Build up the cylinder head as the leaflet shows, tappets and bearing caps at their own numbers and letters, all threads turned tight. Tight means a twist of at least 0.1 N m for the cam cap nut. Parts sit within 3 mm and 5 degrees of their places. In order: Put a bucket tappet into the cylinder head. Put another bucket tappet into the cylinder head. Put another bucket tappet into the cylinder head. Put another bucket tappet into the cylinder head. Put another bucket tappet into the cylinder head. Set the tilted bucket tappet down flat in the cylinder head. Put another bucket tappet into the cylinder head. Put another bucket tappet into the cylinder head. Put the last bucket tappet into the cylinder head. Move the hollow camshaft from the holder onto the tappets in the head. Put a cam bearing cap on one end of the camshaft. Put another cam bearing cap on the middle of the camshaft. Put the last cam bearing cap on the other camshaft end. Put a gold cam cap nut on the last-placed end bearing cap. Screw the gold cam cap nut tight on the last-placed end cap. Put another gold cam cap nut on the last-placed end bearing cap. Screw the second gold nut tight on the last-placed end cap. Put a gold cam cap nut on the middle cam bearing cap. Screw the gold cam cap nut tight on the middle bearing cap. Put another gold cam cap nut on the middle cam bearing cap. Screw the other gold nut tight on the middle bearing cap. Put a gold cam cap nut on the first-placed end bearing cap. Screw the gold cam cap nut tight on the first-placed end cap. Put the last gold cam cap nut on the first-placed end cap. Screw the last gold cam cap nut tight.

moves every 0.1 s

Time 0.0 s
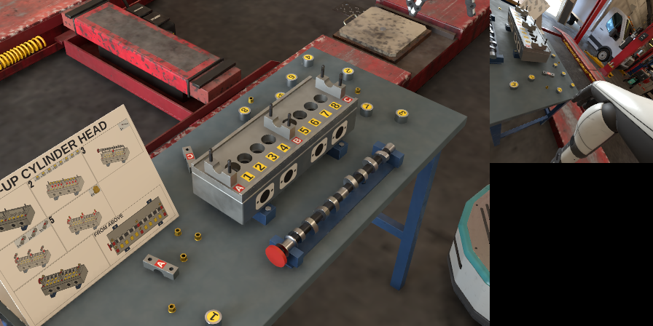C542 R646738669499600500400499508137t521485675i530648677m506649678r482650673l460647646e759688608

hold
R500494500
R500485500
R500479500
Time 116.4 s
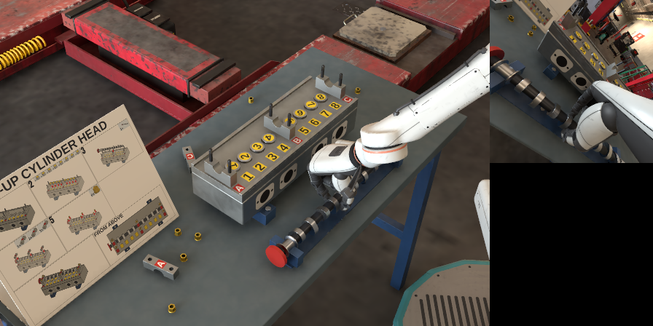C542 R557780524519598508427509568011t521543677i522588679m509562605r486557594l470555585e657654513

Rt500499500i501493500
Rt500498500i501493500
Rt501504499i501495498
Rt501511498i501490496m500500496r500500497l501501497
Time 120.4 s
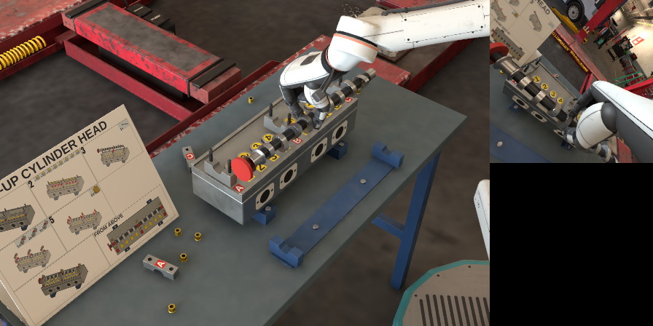C542 R539729541519598509426509566005t522547676i523583678m510564589r486562579l468559572e659654516

R468466527503499499500
R471469525503499499500
R475474522503499500500
R478483518503499500500
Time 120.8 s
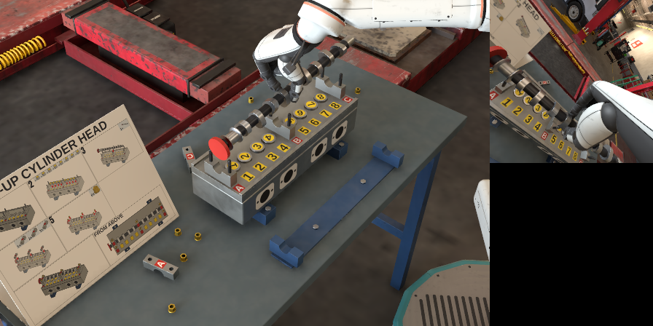C542 R527720552522597513425508566005t522547676i523583678m510564589r486562579l468559572e645658518

R482492515
R487502511502500501500
R492508507
R496510503501499501500
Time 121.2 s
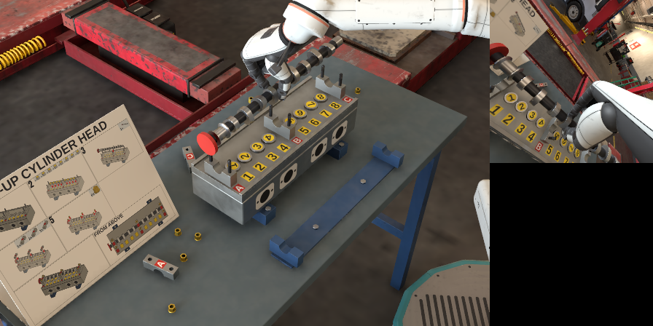C542 R521724556522596514425508566005t522547676i523583678m510564589r486562579l468559572e639661520

R499508501
R501502500
R501496500
hold
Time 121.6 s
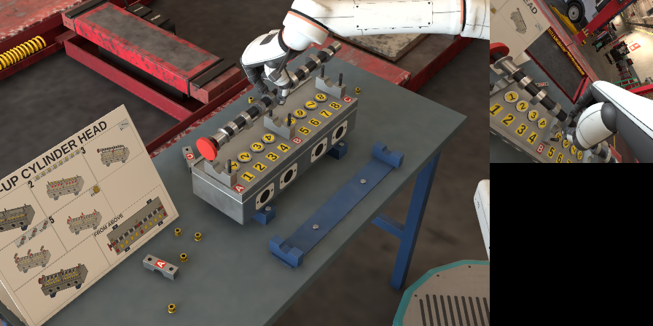C542 R521727557522596515424507565005t523547676i523583678m510564589r486562579l468559572e639661520

hold
hold
R501499499
R501504499
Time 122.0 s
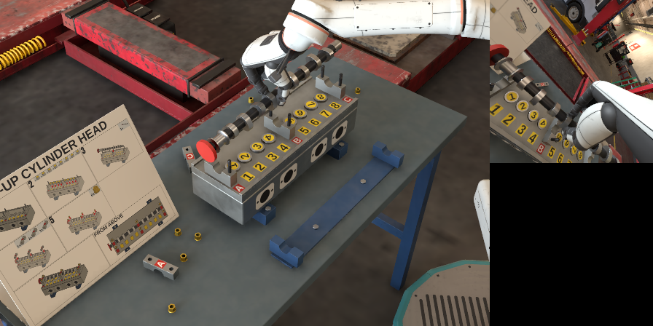C542 R521728556522596515424507565005t523547676i523583678m510564589r486562579l468559572e639661520

R501511499500499500500
R500516500
R501522500
R501524500
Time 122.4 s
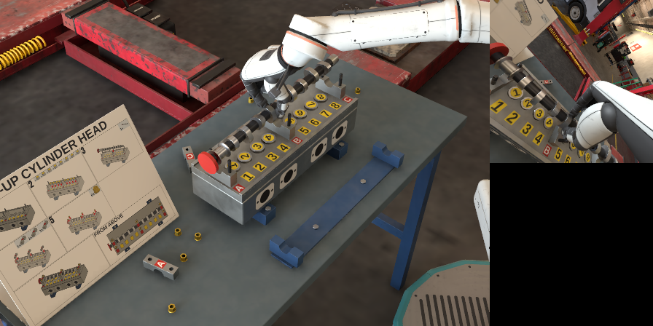C542 R521738556522596515424507564005t523547676i523583678m510564589r486562579l468559572e638662520

R502521499
R501516499
R501510499
R501506500
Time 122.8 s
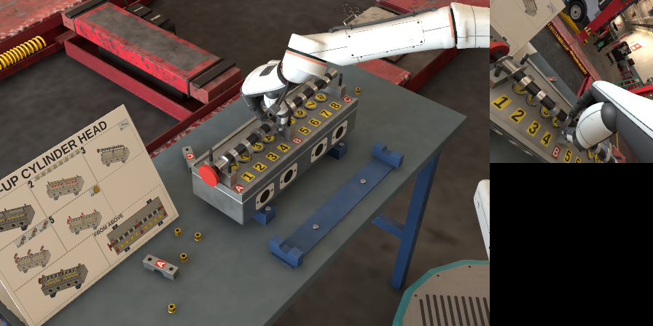C542 R521747556522596515424507564005t523547676i523583678m510564589r486562579l468559572e637662520

R501503500
R500502500501500499500
R500500499502500498500
R500500499502500498500
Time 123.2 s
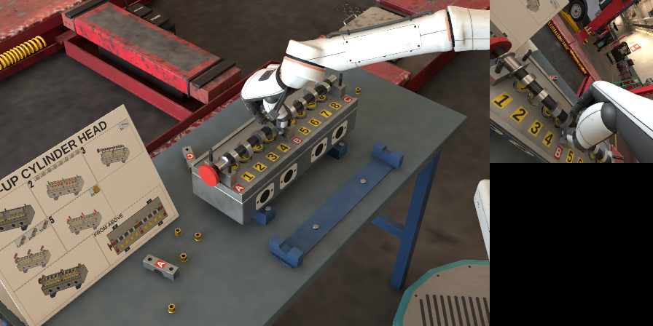C542 R521749556523596517424507565005t522547676i523582678m510564589r486562579l468559572e636663520

hold
R501500499
hold
hold
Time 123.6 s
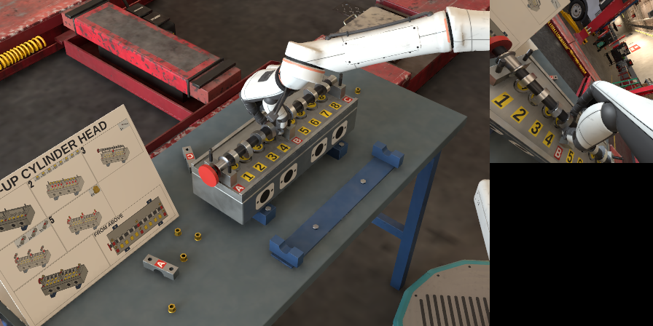C542 R521749556524596517424507565005t522547676i523582677m510564589r486562579l468559572e635663520

R502502500500500500500t500510497i501490497
R501500500t500499500i500499500
R501498500i500501500
Rt500498500i500502500
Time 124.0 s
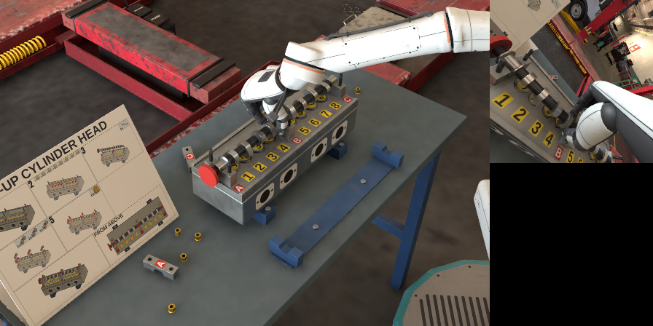C542 R521750556524596517424507565008t522545676i523584678m510564589r486562579l468559572e635663520

R501497500t500498500i500502500
R500495500t500498500i500502500
R500486500t500491500i499511500m500499506r500497504l501498504
R501476500t500489500i499514499r500498504
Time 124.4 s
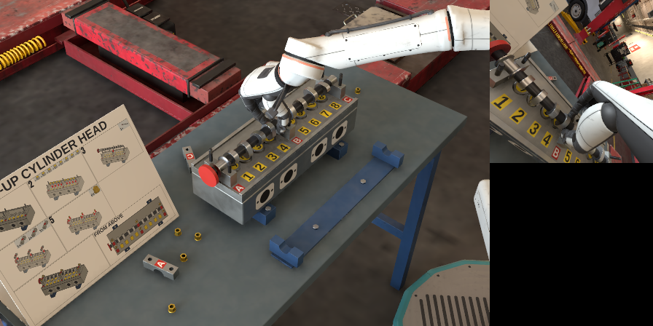C542 R520746556524596518424507565018t522538676i522592678m510563593r486560582l469558574e635663520

R501464500t500493500i499509500m499499510r500497509l501497508
R501459500t499500500m499500506r500499506l500499505
R501461500m500501505l501499503
R501469501m500500503r500500503l501500502
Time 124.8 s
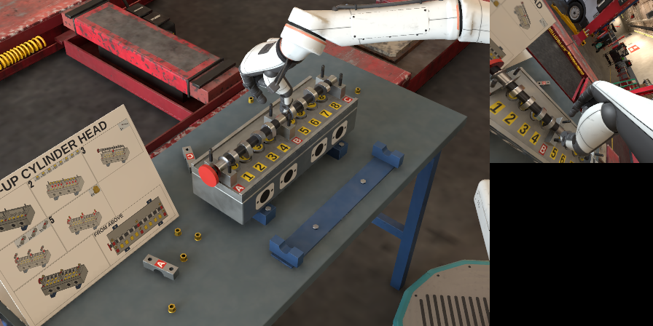C542 R521730556523596518424507564024t521536676i522598678m509563600r486558589l469556580e637662519

R501482501m500500503l501500502
Ri500499500m500500503r500500503l500500503
R501499500m500500503r500500503
R501499500r500499502l501500502
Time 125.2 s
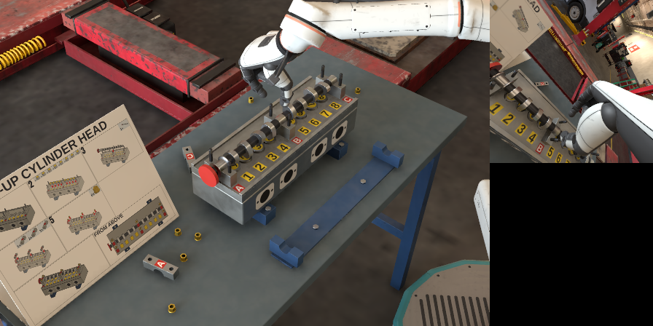C542 R521727556524596517424507565023t521536676i522598678m509562604r486558593l469556584e637662520

Rm500500502l501500501
B503504500
B508512500
B515521500
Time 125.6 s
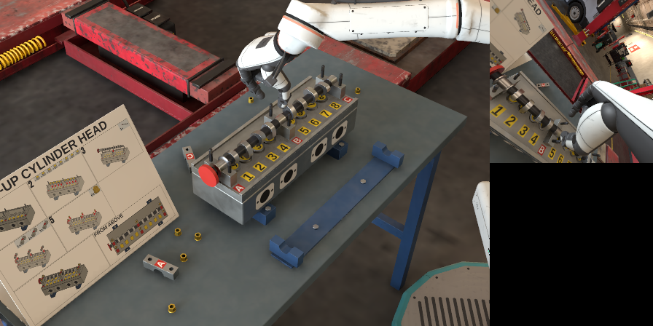C542 R518727553523596517424507565023t521536676i522598678m509562605r486557594l470556584e635662518

B521529500
B525537500
B529543499
B533548499
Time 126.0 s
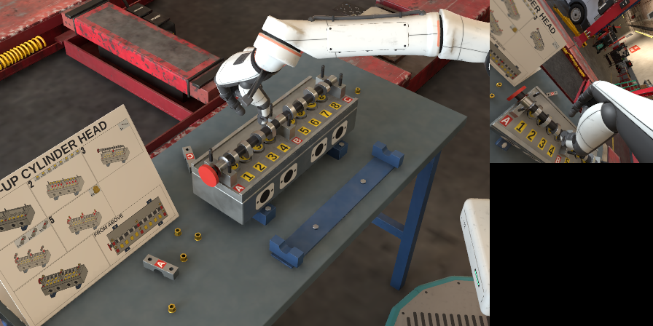C542 R506727538524596517424507565023t521536676i522598678m509562605r486557594l470556584e624662503

B537552500
B538554500
B539555500
B538555500
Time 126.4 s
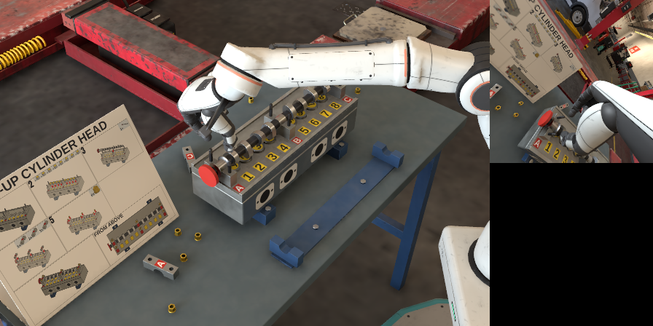C542 R487727515524596517424507565023t521536676i522598678m509562605r486557594l470556584e606662481

B537554500
B535551499
B532546499
B528540500
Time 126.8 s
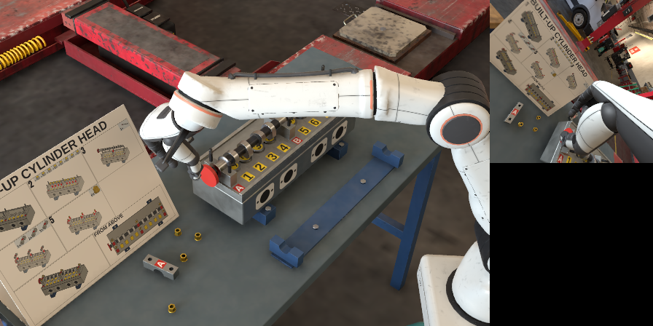C542 R471727495524596518424507565023t521536676i522598678m509562605r486557594l470556584e589662461

B524534500
B518526500
B513518500
B507510500
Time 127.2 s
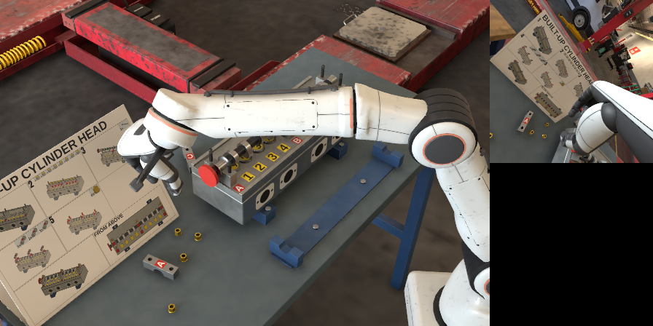C542 R463727485524595518424507565023t521536676i522598678m509562605r486557594l470556584e580662449

hold
hold
hold
hold
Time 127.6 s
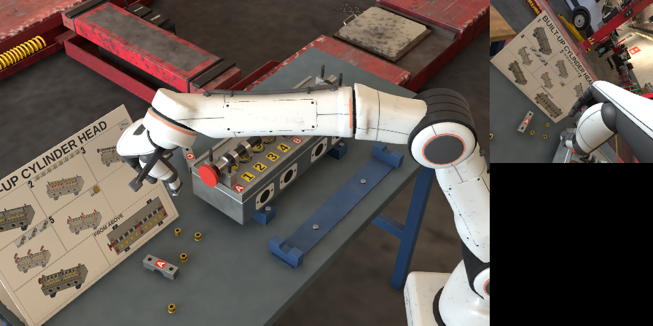C542 R463727486524596517424507565023t521536676i522598678m509562605r486557594l470556584e579662449

hold
hold
hold
R500499500499504501500
R500501500499508502500
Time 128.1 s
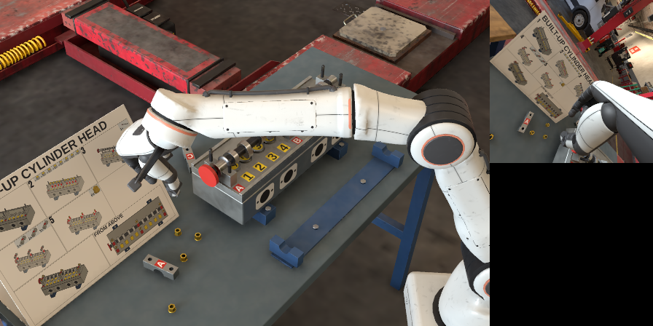C542 R463727485524596516426507566023t521536676i522598678m509562605r486557594l470556584e579662449

R500507500499512502500
R499513499499515502500
R498517499498516503500
R499520499499517503500
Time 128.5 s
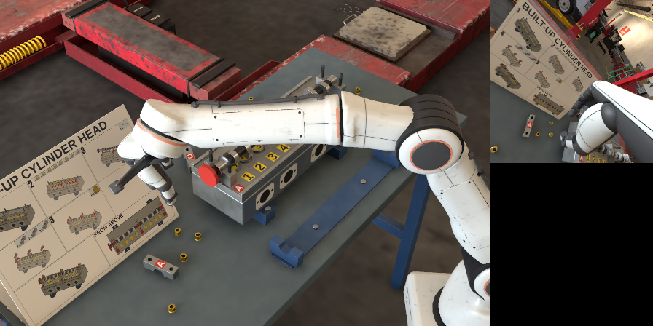C542 R462732485522597509441506580023t521536676i522598678m509562605r486557594l470556584e574665448

R500520500499517503500
R499521499499517504500
R499520499500517504500
R499521498500517503500
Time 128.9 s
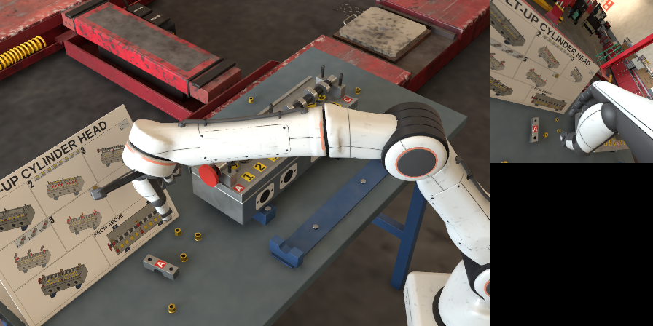C542 R461741484518598503464504593023t521536676i522598678m509562605r486557594l470556584e569669448

R499522498500516503500
R499522499500516503500
R500521499500517504500
R500521499500517504500
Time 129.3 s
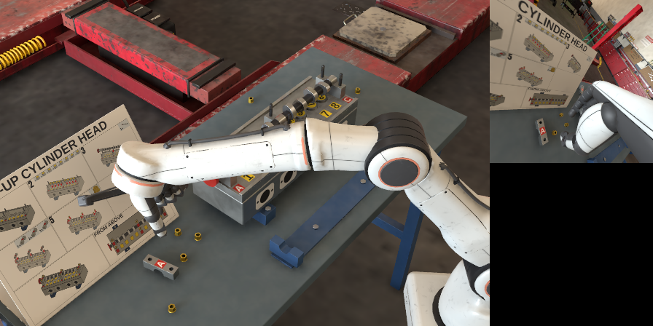C542 R460751483513599498488503599023t521536676i522598678m509562605r486557594l470556584e563673447

R499521499501517503500
R499522498501517503500
R499522498501516503500
R500521498501516503500
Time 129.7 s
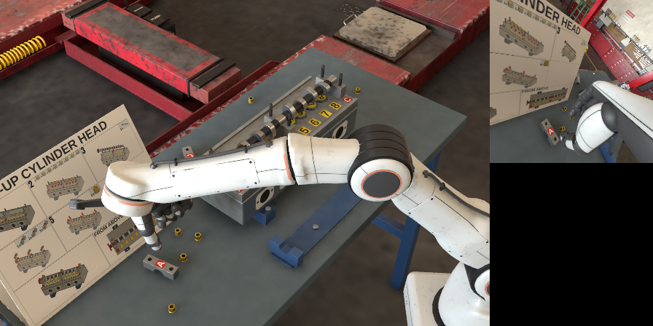C542 R459761482507600497513502599023t521536676i522598678m509562605r486557594l470556584e557679447

R500521498501517503500
R500522498502517503500
R499521498502515503500
R499519498501514503500
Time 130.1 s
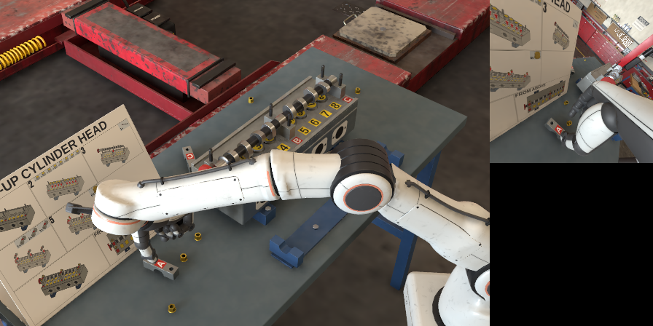C542 R458770481502600498537501593023t521536676i522598678m509562605r486557594l470556584e551687447

R500516499501511502500
R500512499501508501500
R501507499
hold
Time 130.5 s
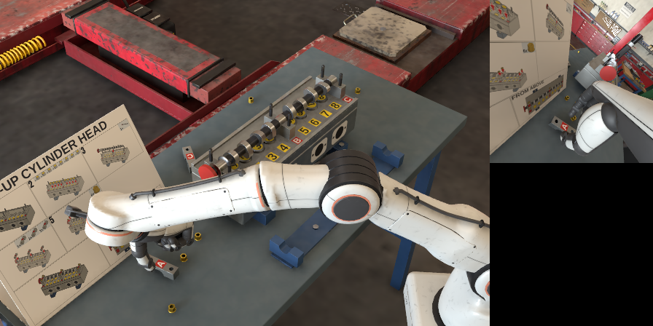C542 R457776481500600500549500587023t521536676i522598678m509562605r486557594l470556584e547692447

hold
hold
R501505500t500503501i499495500
R502510500500501500500
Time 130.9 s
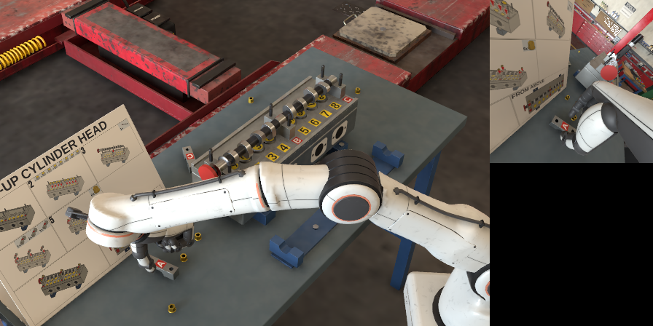C542 R457778481500600500548500587020t521537677i521595678m509562605r486557594l470556584e547692447

R502513500t500504500i500495500
R501511500t500505500i500495500
R501509500t500505500i501495500
R501506500t500504500i501494500
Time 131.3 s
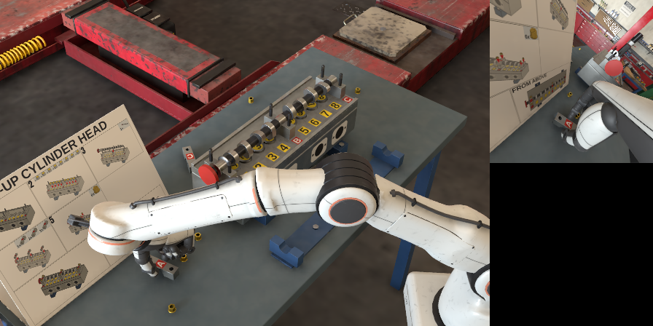C542 R457783481500600500549500587011t521543677i522589678m509562606r486557594l470556584e546694447

Rt500505500i501495500
R501500501t500505500i500495500
Rt500501500i500499500
Rt501507498i501493498m500500498r500500499l500500499
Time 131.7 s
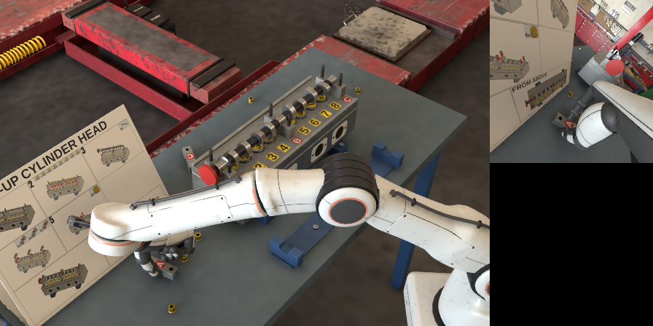C542 R457783481500600500549500587008t521545677i522586679m509562606r486557594l470556584e546694447

Rt501514495i502486495m500499495r500500496l500500496
Rt502520493i503480493r500500496l501501496
R501499500m500500495r500500496l501501496
Rm500500495r500500496l501501497
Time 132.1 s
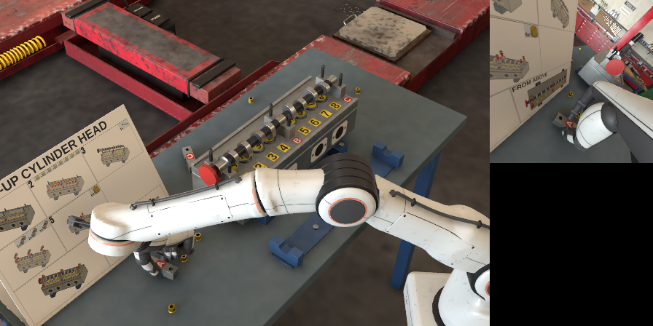C542 R457783481500600500549500587005t521547676i522584678m509562599r486557588l470557579e546694447

Rm500500496r500500496l501501497
Rm500500496r500501496l500501497
R501497500m500500496r500501496l500501497
R501487500m500500496r499501496l500501497
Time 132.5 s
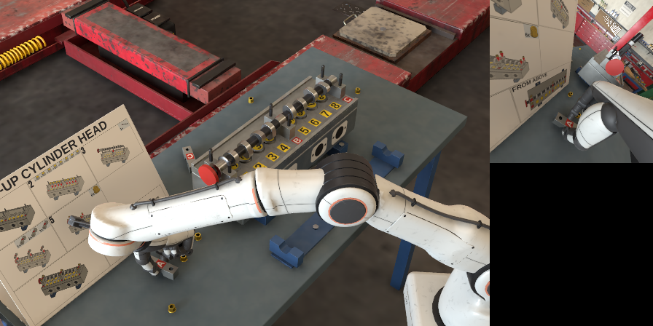C542 R457783481500600500549500587005t521547676i522584678m510562594r486558583l470558575e546694447

R501474500m500500496r499501497l500501497
R502463501
R503458502m500501497r500502498
R504454505500501500500
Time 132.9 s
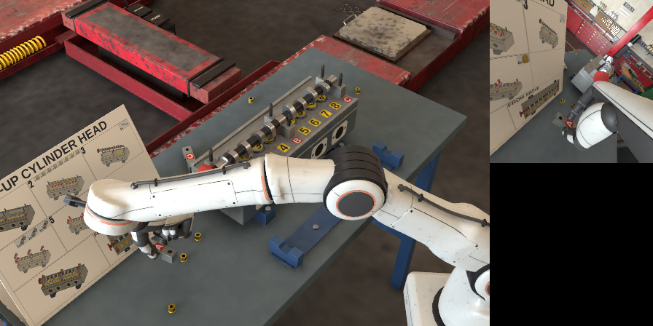C542 R458766481500600500549501587005t521547676i522584678m510563590r486559580l469559573e549689447

R506455507
R509458510500502500500m499501499r499502499
R512462513500502500500
R515466518500503500500
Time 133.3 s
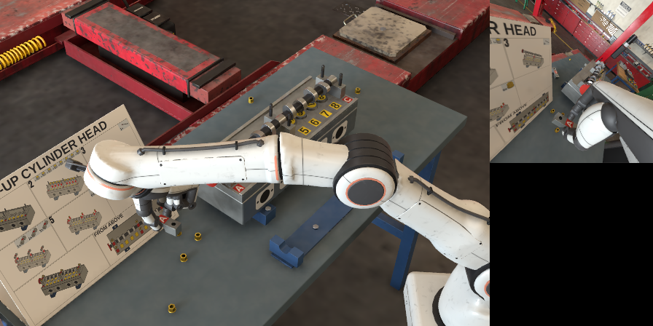C542 R462749486499600500551501586006t521547676i522584678m509564589r485561580l469559573e553684448

R517469521500504500500
R520473524500504499500
R523475527500504499500
R526478532500505499500
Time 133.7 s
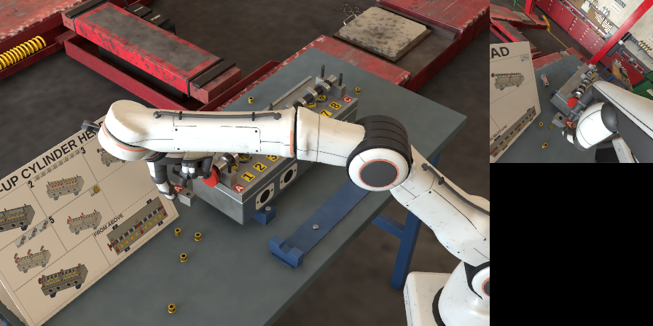C542 R469739495499600499556501583006t521547676i522584678m509564589r485561580l469559573e558678452

R530481536500506500500
R532484538500506500500
R532485538501506499500
R529489535501506499500
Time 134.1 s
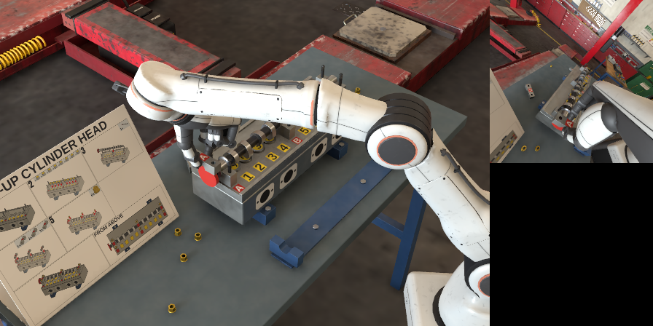C542 R482731511499600499563501578006t521547676i522584678m509564589r485561580l469559573e567671458

R525494529500506499500
R519500521500504499500
R512505514501502499500
R506504507
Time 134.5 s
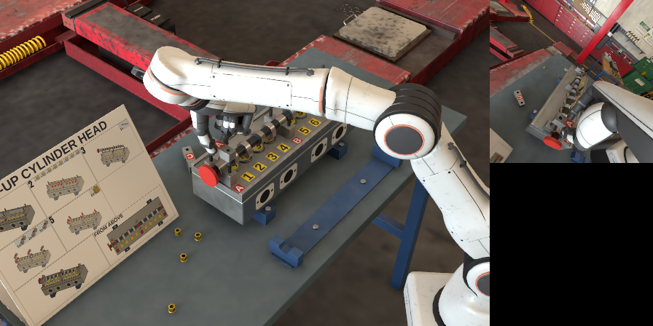C542 R491732521499600499568501574006t521547676i522584678m509564589r485561580l469559573e571669461

R503501501
hold
hold
hold
R500500500
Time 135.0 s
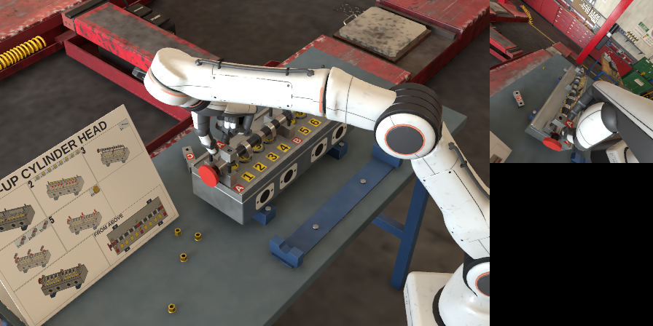C542 R491732521500600500568500574006t521547676i522584678m509564589r485561580l469559573e571669461

R500501500500501500500
R500502500
R501502500
R502503500
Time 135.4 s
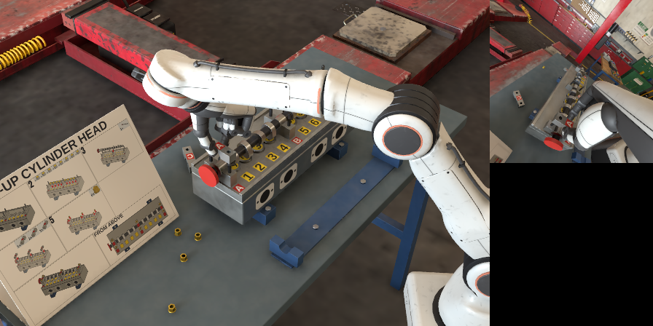C542 R491733521500600500568500573006t521547676i522584678m509564589r485561580l469559573e570669462

R501503500
R501504500
R501504500
R501505500
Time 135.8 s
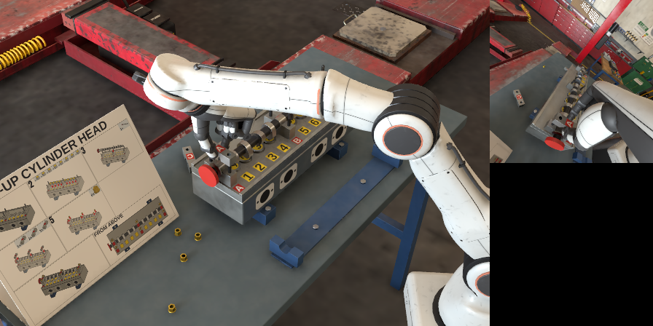C542 R491735521500600500568500573006t521547676i522584678m509564589r485561580l469559573e570669462

R501504500
R501505500
R501504499
R501504499
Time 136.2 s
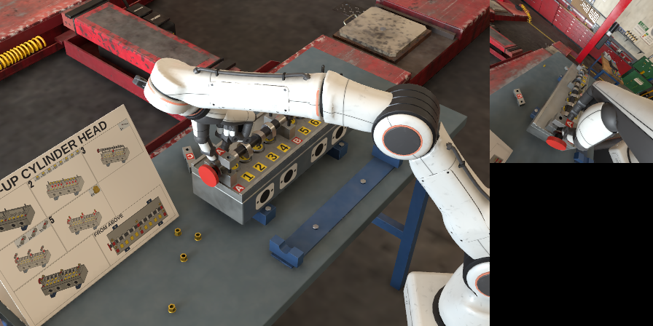C542 R491737521500600500568500573006t521547676i522584678m509564589r485561580l469559573e570669462

R501506499
R501507499
R501499500
hold
